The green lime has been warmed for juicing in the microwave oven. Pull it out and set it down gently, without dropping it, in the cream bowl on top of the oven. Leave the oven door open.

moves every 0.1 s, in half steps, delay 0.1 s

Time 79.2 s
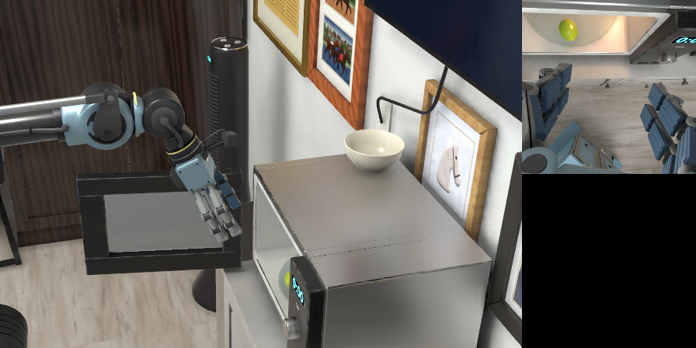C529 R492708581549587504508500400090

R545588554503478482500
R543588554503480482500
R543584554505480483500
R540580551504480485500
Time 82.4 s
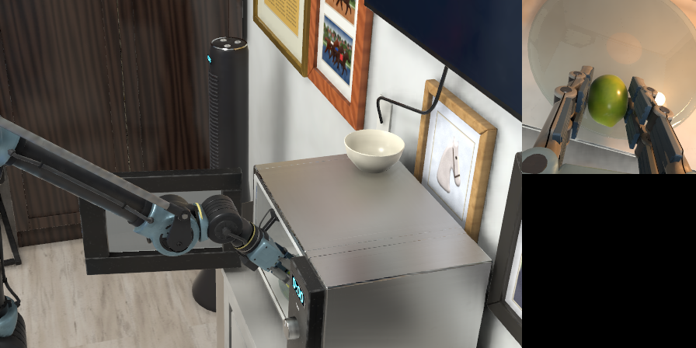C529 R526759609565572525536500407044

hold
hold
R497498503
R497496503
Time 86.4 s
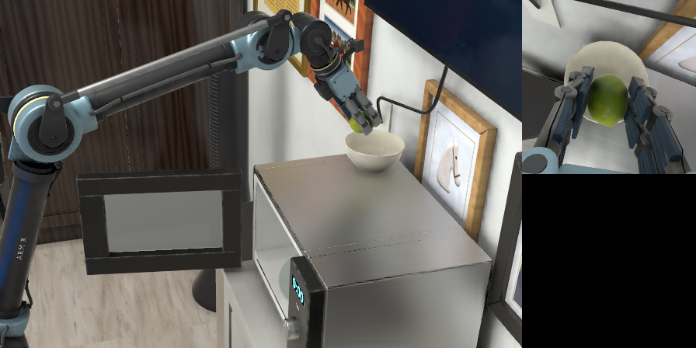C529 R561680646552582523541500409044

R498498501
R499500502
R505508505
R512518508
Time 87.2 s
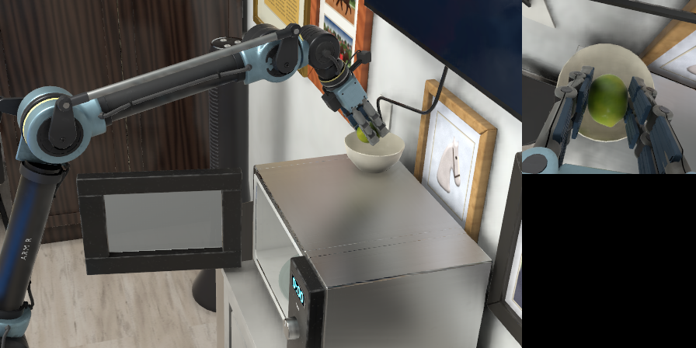C529 R567691649552582524541500409044

R509554505
R501544502
R498530501
R497520503
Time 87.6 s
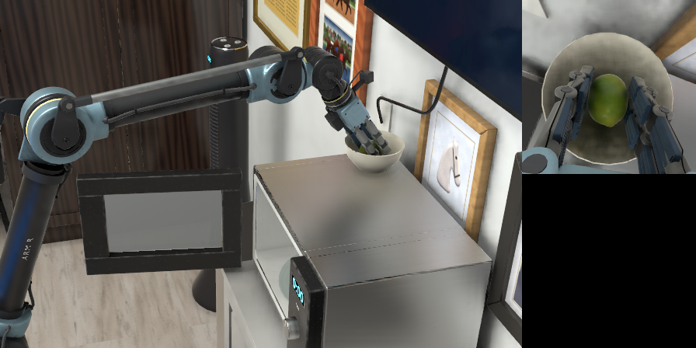C529 R568701649553582524541500409044

R498514501
R498510501
R498506501
R499504502
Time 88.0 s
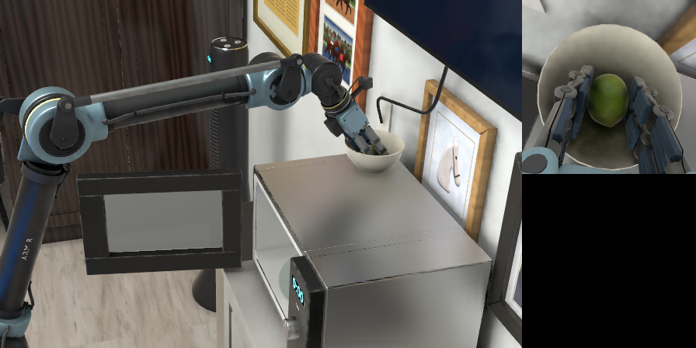C529 R568703649553582524541500409044

hold
hold
R498498501500500500500
hold
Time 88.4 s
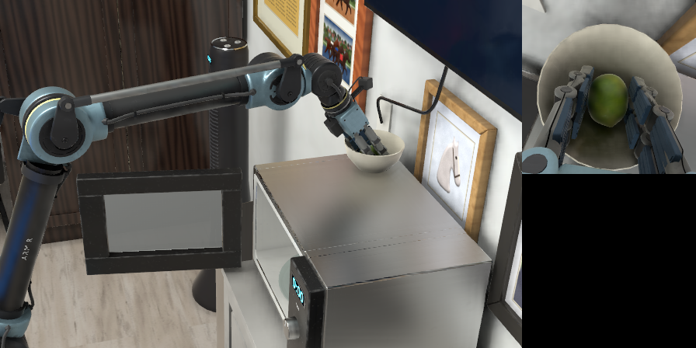C529 R568703649553582524541500409044

hold
hold
hold
R498498501
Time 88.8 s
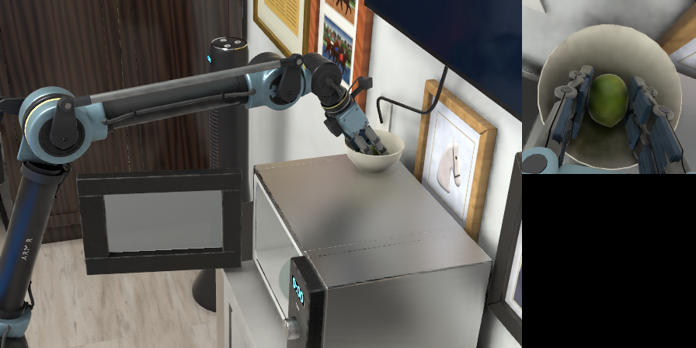C529 R568703649553582524541500409044

hold
hold
hold
R498498501
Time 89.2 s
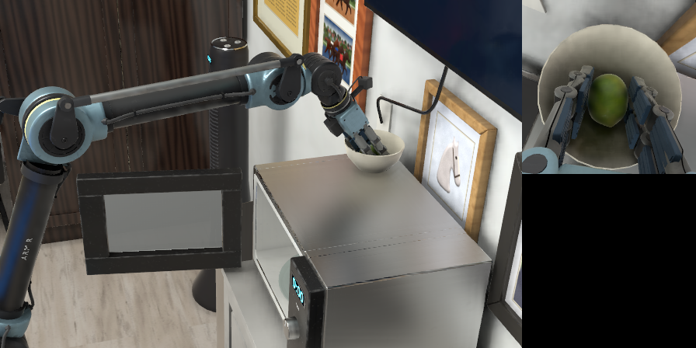C529 R568702649553582524541500409044

hold
hold
hold
R498498501500500500514
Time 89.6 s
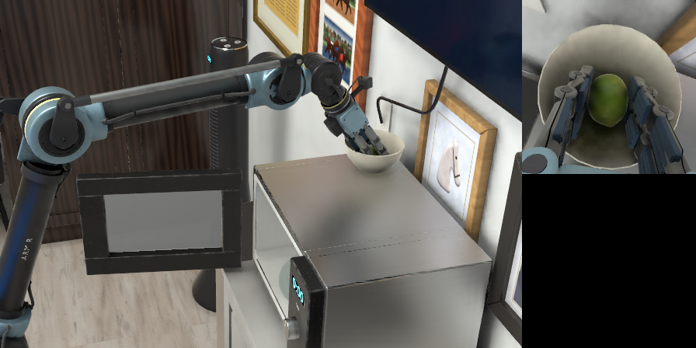C529 R568702649552582524541500409044

R498498501500500500508
hold
hold
hold
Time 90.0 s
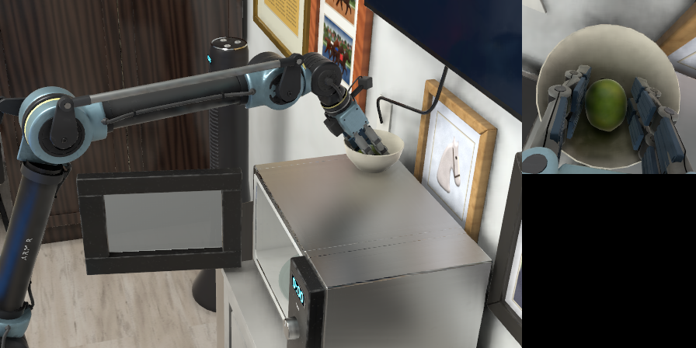C529 R568702649552582524541500409052

R499494502
R499486502500500500505
R499466502
R499444502500500500528
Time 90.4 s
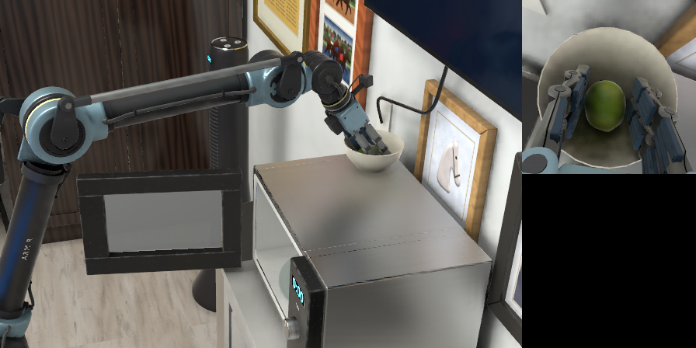C529 R568699649552582524541500409057

R498424501
R494408500500500500540
R480404498500500500540
R460408493
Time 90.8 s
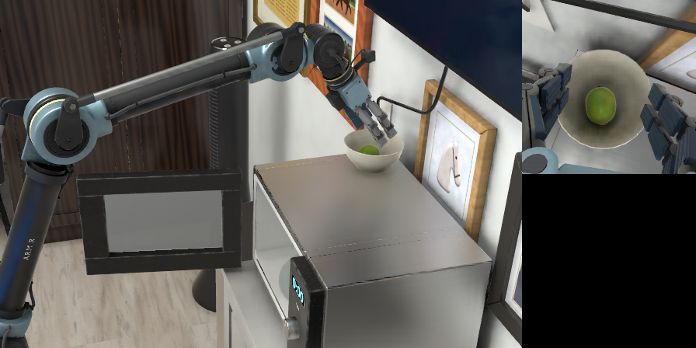C529 R567682649552582524541500409111

R441426487
R432452483
R437474486
R449486490
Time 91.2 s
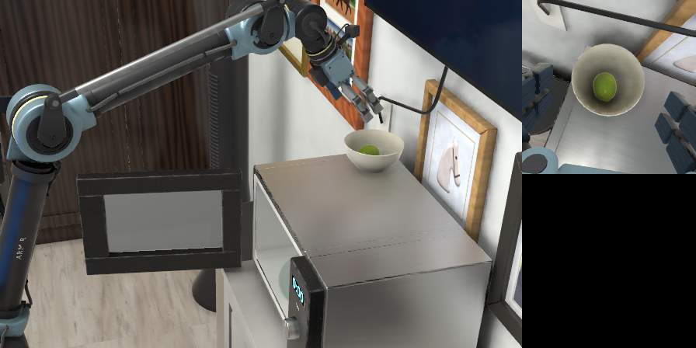C529 R555671645552582524541500409120

R468494495
hold
hold
hold
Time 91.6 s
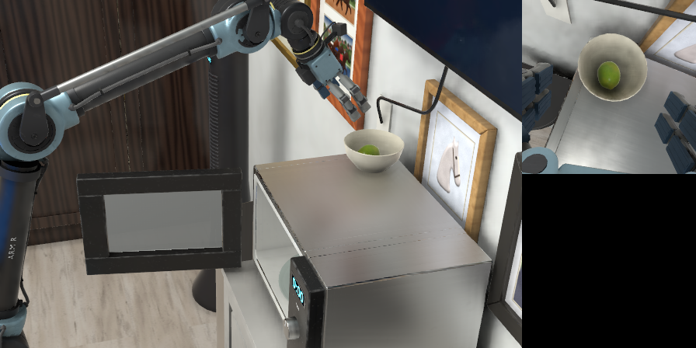C529 R551671644552582524541500409120

hold
hold
hold
hold
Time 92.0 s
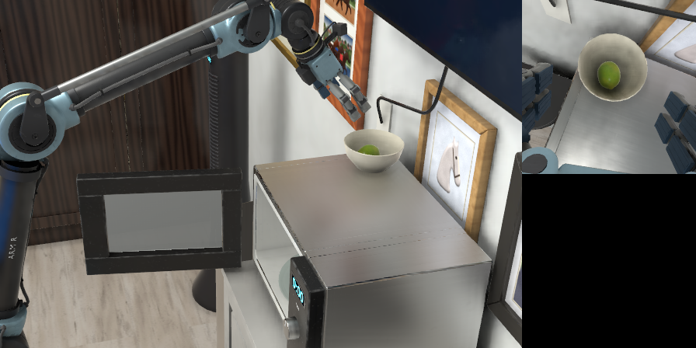C529 R551671644552582524541500409120

hold
hold
hold
hold
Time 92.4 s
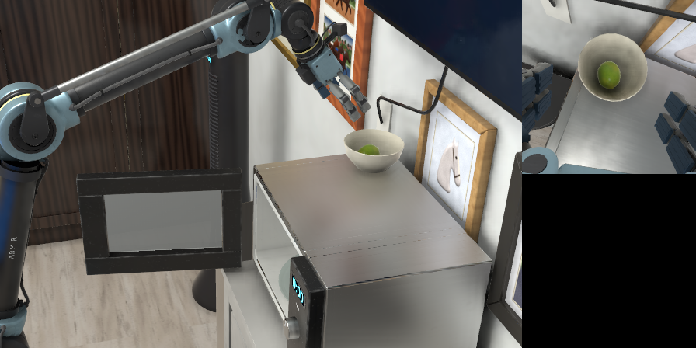C529 R551671644552582524541500409120

hold
hold
hold
hold
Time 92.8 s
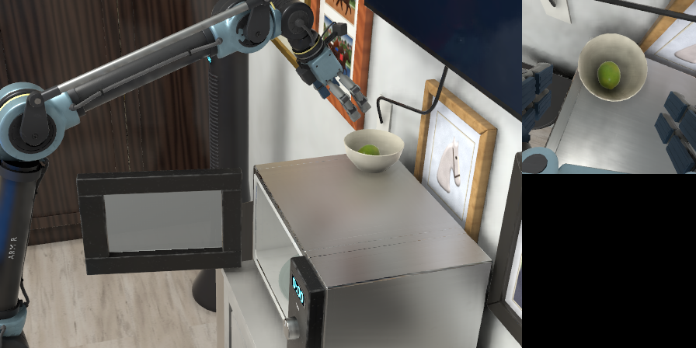C529 R551671644552582524541500409120

done
